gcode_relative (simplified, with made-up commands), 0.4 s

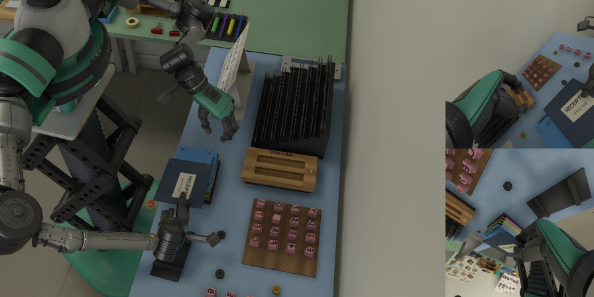R 365 -174 132, -22 97 -7, -4 -8 -100, 0, tips 15 39 124, 24 52 125, 6 52 125, -10 42 56, -22 42 51. L 423 -43 272, 1 0 -100, -98 19 -1, 29, tips 15 -25 125, 24 -69 125, 7 -69 125, -10 -40 66, -22 -39 59. Base. Camera 627 -775 1184, -15 59 -79, 97 25 0

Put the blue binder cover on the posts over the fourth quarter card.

T1 G91 G1 X-3.8 Y71.8 Z-3.3 A4.0 B0.3 C1.5 S0.0
T2 G91 G1 X10.9 Y25.3 Z29.6 A-0.1 B0.0 C1.5 S29.1
